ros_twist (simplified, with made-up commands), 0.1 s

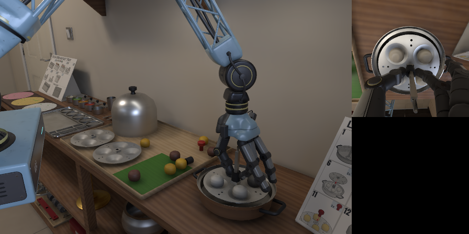R 672 -13 916, 2 -6 -100, 39 -92 7, 19, tips 0 -22 176, 30 95 176, 0 20 178, -30 106 171. Camera 260 -597 1328, 34 88 -34, 93 -37 -1

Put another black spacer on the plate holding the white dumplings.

twist: {linear: {x: 0.000, y: 0.000, z: 0.000}, angular: {x: 0.00, y: 0.00, z: 0.00}}
gripper: {position: 0.069}
thumb: {thumb_x: 0.000, thumb_y: -0.321, thumb_z: 0.040}
index: {index_x: 0.000, index_y: 0.079, index_z: -0.041}
middle: {middle_x: 0.000, middle_y: 0.251, middle_z: 0.030}
ring: {ring_x: 0.000, ring_y: 0.087, ring_z: -0.058}
